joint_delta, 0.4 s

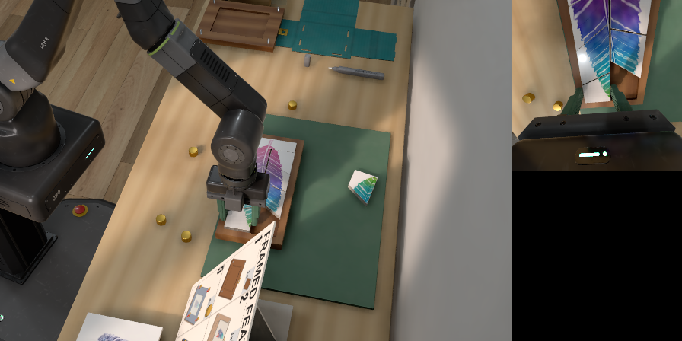R joints -8 46 88 0 46 86, 566 2 42, 0 0 -100, 98 19 0, 52. Torso joints 440. Base. Camera 865 -633 1039, -24 59 -77, 92 39 0

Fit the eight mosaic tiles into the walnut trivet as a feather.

R500496500500505501513 B500500500
